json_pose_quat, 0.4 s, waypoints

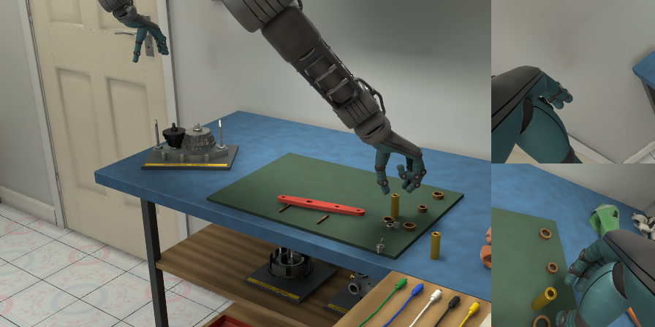R 318 -520 892, 0 -1 -100, 94 -35 0, 32, tips 15 23 124, 23 70 126, 6 71 125, -10 40 66. L 299 490 1012, 1 0 -100, -99 -17 -1, 96, tips 15 12 123, 21 -106 124, 4 -106 125, -13 -107 122. Base. Camera -648 -1366 1473, 53 76 -38, 81 -59 -5
{"right": {"position": [0.318, -0.520, 0.892], "rotation": [0.001, 0.823, 0.568, -0.003], "gripper": 0.032, "thumb": [0.015, 0.023, 0.124], "index": [0.023, 0.070, 0.126], "middle": [0.006, 0.071, 0.125], "ring": [-0.010, 0.040, 0.066]}, "left": {"position": [0.299, 0.490, 1.012], "rotation": [0.004, -0.765, 0.644, -0.001], "gripper": 0.096, "thumb": [0.015, 0.012, 0.123], "index": [0.021, -0.106, 0.124], "middle": [0.004, -0.106, 0.125], "ring": [-0.013, -0.107, 0.122]}, "base": [0.000, 0.000, 0.000]}

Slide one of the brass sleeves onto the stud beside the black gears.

{"right": {"position": [0.328, -0.506, 0.866], "rotation": [0.002, 0.820, 0.572, -0.002], "gripper": 0.033, "thumb": [0.015, 0.022, 0.125], "middle": [0.006, 0.071, 0.126]}}
